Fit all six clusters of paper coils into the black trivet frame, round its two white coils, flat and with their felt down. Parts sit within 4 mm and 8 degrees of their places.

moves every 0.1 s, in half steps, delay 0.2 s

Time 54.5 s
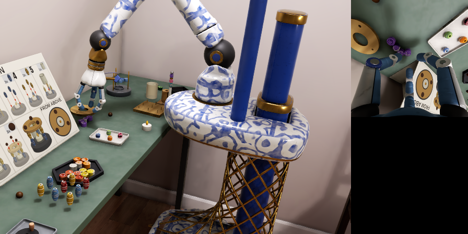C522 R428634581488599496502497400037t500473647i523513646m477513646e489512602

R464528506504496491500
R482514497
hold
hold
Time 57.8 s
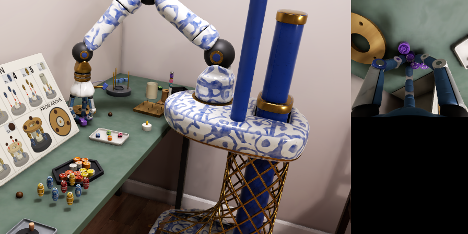C522 R421647586500600499505499400021t500483646i517510646m484508646e476528606

R500482500
hold
R500500500
hold
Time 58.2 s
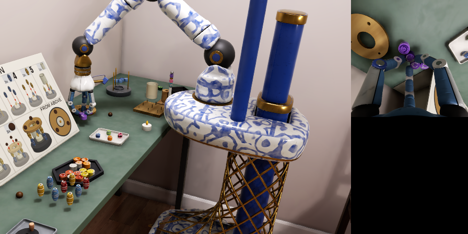C522 R421641586500600500505500400021t500483646i517510646m484509646e478525606

R503498501
R517484501499500503500i489492494m510497495
R534468498498502508500
R542452474494506518500
R541444444493508526500
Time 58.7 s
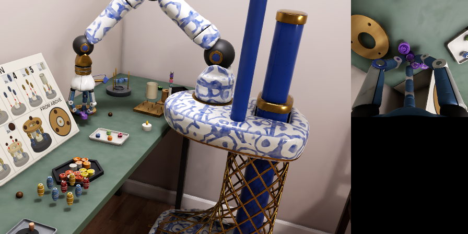C522 R422640586499600499505499400021t500483646i517510646m484509646e480523606

R521452416493506526500
R500466401492502521500
R484480395492500514500i489493494m508497496
R478486393492500510500
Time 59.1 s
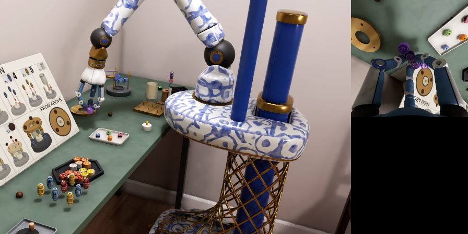C522 R429630575482598496501496400021t500483646i517510646m485509645e492510600

R477494392493500507500
R482504391493500504500
R491514390496500500500
R502520393495500496500
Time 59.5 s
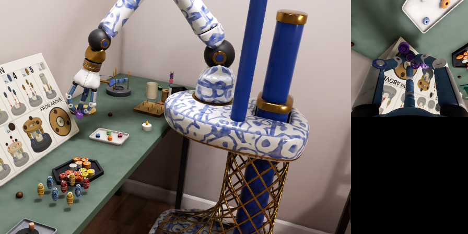C522 R425627552474596490501490400021t500483646i517510646m485509645e491510588

R509526393499500491500
R513530396502502485500
R511532392508502479500
R506530393510502475500
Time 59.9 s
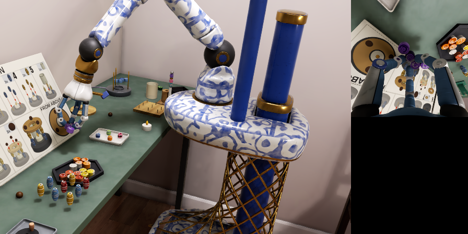C522 R424631529477597488500488401021t500483646i517510646m485509645e485517576

R503528399511500476500
R502526409511500479500
R502522428508500486500
R503518451505500492500
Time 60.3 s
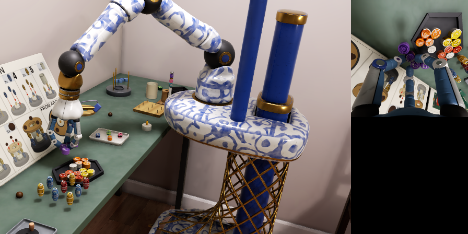C522 R427638507495600496498496400021t500483646i517510646m485509645e477533561

R501508478
hold
Rt501508496i488493494m508497497
hold
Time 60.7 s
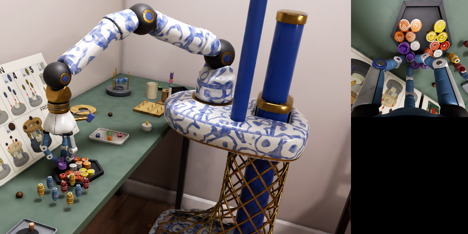C522 R428641496503600500497500400021t500483646i517510646m485509645e475545551

hold
hold
R500502500499502498500
R498506501499504498500
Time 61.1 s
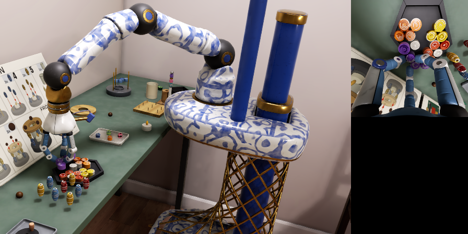C522 R428641496502600500497500400021t500483646i517511646m485510646e475545551

R498510501499504498500
R499510503499504498500
R501510502
R500508500
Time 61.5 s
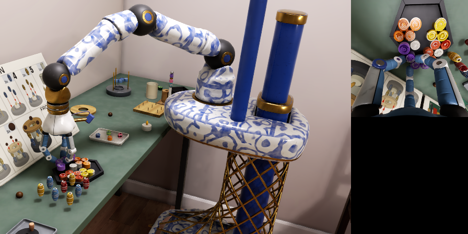C522 R427643496503600499495499400021t500483646i517511646m485510646e475546551

R500508500
R500508500
R500508500
R500508500
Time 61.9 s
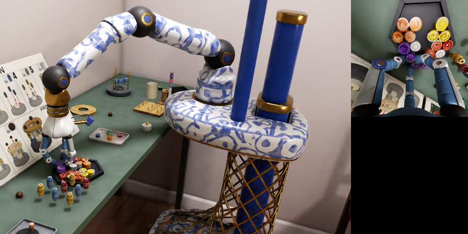C522 R427645496504600499494499400021t500483646i517511646m485510646e474548551

R501510502t501507497m508497497
R500506500500498500500
R499502498
R499500498500498500500t501504498i491494495m505498498
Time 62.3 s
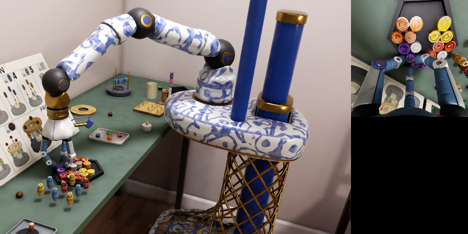C522 R427647496504600499494499400021t500483646i517511646m485510646e474548551

Ri492494496m504499499
Rt501504498i491494495
Ri489493495
Ri490494495
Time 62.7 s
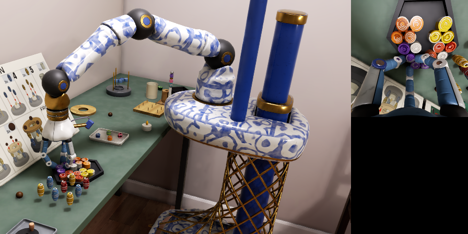C522 R427647496504600499496499400021t500483646i517510646m485510646e474549551

Rt500502499i496497498m502500499
Rt500499500i501500500m500501500
Ri501501500m499501500
Rt500498500i501501500m498501500
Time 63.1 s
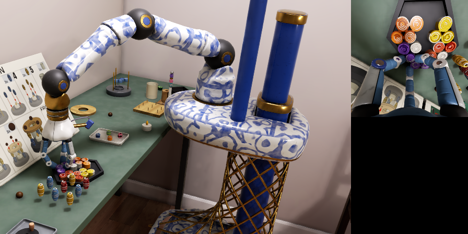C522 R427647496504600499496499400022t500482646i518510646m484510646e474549551

Rt500498500i501501500m497502500
Rt500497500i502501500m496502500
Ri503502500
Rm497502501
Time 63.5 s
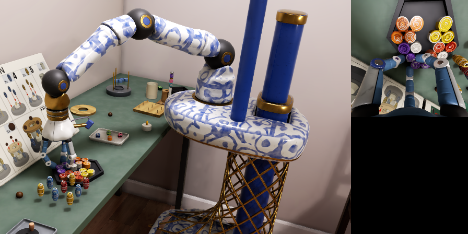C522 R427647496504600499496499400026t500480646i520511646m483510646e474549551

Ri501500500
Ri498499500
R500494500
R500486500
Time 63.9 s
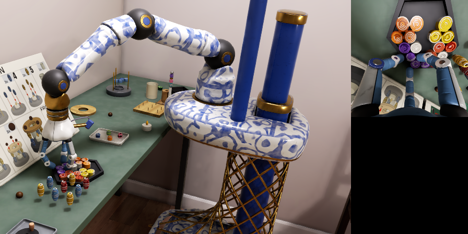C522 R427647496504600499496499400031t500478646i522513647m481512646e474549551

R500472500t500499500m499500500
R500458500t500498500i501500500
R500452500i501500500
R500452500
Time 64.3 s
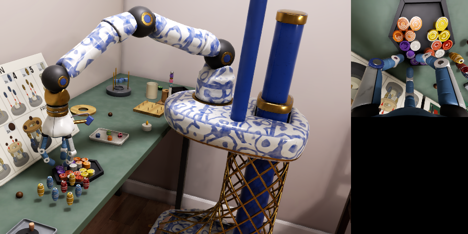C522 R427643496504600499496499400031t500478646i520512646m479513646e474547551

R500466500
hold
R500498500
hold
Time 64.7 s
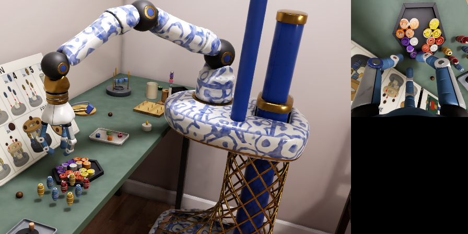C522 R427635496504600499496499400032t500476646i521512647m479512646e476542552

hold
R501498509499504503500
R502496522498510504500
R502494537495518508500
R502494546493526511500
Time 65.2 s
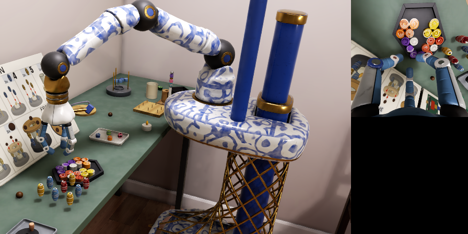C522 R427635496503600499495499400032t500476646i521512647m479512646e476541553

R505494549492530514500
R504492552492532514500
R504494552490530514500
R503494554490530514500
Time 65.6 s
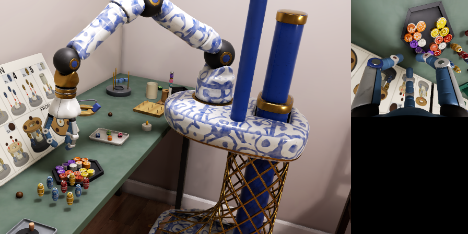C522 R427634505495600495478493403032t500476646i521512647m479512646e479531560

R503494550489528512500
R503494543489526509500
R502496537493522507500
R502496529494516506500
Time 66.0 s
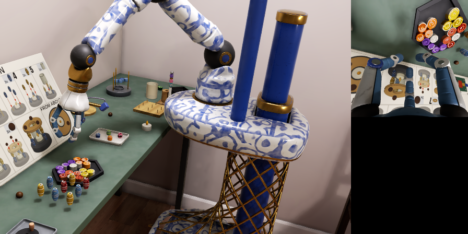C522 R428632515483598489458483411032t500476646i521512647m479512646e485520565

R502496518497508502500
hold
R500500500
hold
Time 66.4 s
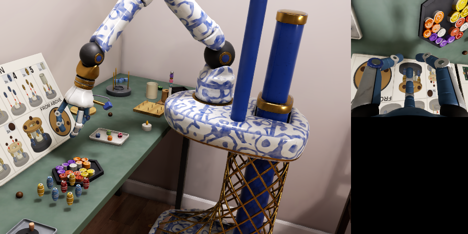C522 R428632522477597487449477417032t500476646i521512647m479512646e488516568

hold
B500494500
B501481499
B503466498
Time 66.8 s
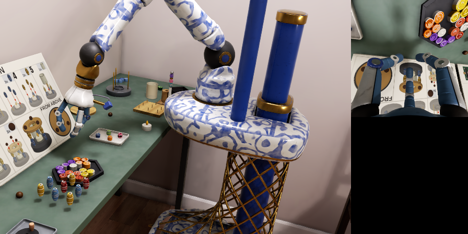C522 R428632522478597487449477417032t500476646i521512647m479512646e488516568

B504459497
B503463497
B502476498
hold
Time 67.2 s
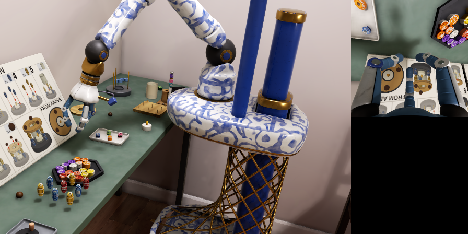C522 R430632534478597487448477418032t500476646i521512647m479512646e490516580

hold
hold
hold
hold
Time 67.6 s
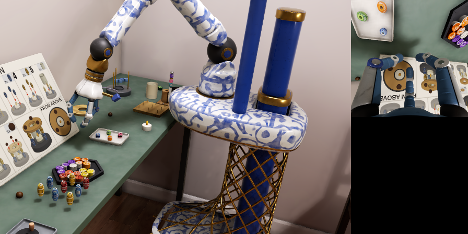C522 R431632540478597487448477418032t500476646i521512647m479512646e492516586

hold
R505492523500502500500
R512484549500504500500
R519476578500506500500
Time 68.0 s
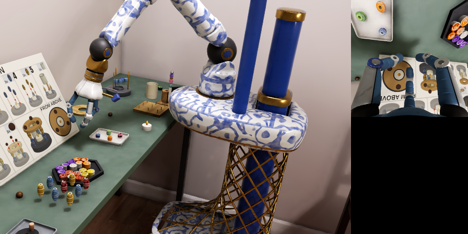C522 R431632540478597487448477418032t500476646i521512647m479512646e492516586

R522472595502508499500
R525472607502510499500
R526472609502510499500
R526474609504512500500
